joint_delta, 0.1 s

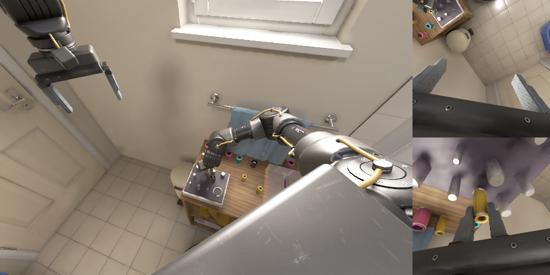R joints 59 35 -101 94 -50 -43 144, 499 -244 110, 33 -4 -94, 11 99 0, 22. L joints 131 0 -118 73 -77 47 158, 557 65 625, 0 0 -100, 0 100 0, 110. Torso joints 874. Base. Camera 119 -37 867, 58 -31 -76, -47 -88 0

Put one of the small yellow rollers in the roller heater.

R490497497484524501479478 B500500500
